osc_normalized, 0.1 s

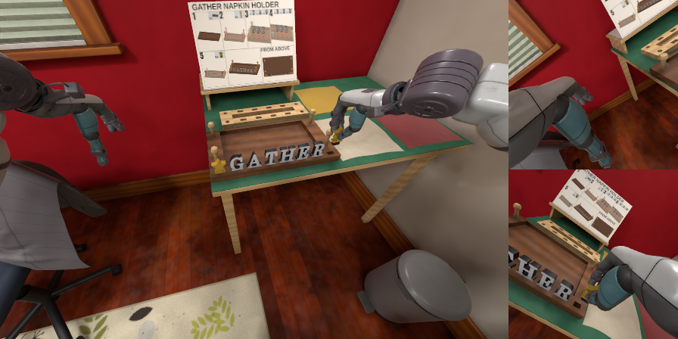R 643 -376 122, 18 -2 -98, 98 2 18, 10, tips 22 43 153, 29 73 155, 6 73 154. L 731 279 135, 0 0 -100, -100 0 0, 119, tips 22 14 152, 30 -130 154, 6 -130 154. Base. Camera 257 -18 458, 65 -15 -75, -23 -97 0

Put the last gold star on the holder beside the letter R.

[0.000, 0.001, -0.041, 0.000, 0.000, 0.000, 1.00, 0.000, 0.000, 0.000, 0.000, 0.000, 0.000, 0.000, 0.000, 0.000, 0.000, 0.000, 0.000, 0.000, 0.000, 0.000, -1.00, 0.000, 0.000, 0.000, 0.000, 0.000, 0.000, 0.000, 0.000, 0.000, 0.000, 0.000, 0.000]
